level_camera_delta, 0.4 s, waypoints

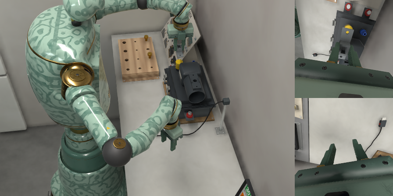R 75 1216 928, 1 100 -1, -61 1 79, 46. L 138 1098 1393, -1 100 1, 99 0 12, 23. Base. Camera 1397, -1 72 70, 100 1 0

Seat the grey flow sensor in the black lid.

R500500500500500500500 L566493355500500499477 B500500500
